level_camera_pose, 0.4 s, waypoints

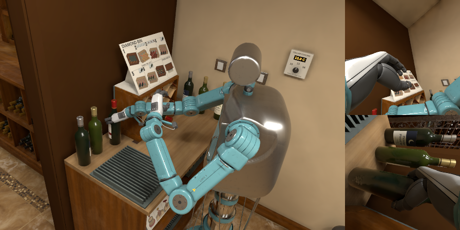R -268 898 1345, -40 64 65, -85 0 -53, 60, tips 15 11 124, 21 88 125, 4 83 125. L 27 575 1065, 39 29 87, 35 83 -44, 29, tips 15 -25 125, 21 -69 126, 4 -69 125. Base. Camera 1053, 5 52 85, 100 -10 0
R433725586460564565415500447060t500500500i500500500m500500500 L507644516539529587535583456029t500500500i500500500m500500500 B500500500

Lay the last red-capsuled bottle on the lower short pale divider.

R433722586460564565415500447045t504544488i499470495m500483496 L507644516539529587535583456030i499500500 B500501500
